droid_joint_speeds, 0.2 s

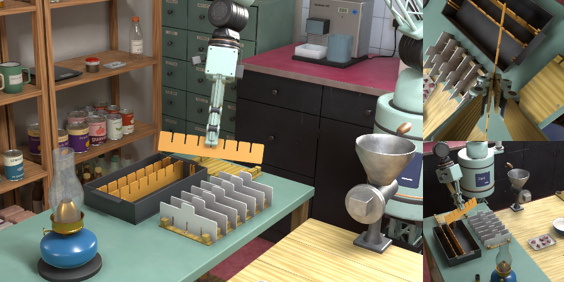R joints 39 33 122 57 24 -35, 641 -352 144, 36 14 -92, -76 -53 -37, 2. Torso joints 167. Camera 1943 627 747, -75 -56 -35, -61 79 3

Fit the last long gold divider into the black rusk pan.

[-0.16, 0.10, -0.42, -1.23, 0.17, 0.69, 1.00, 0.000]
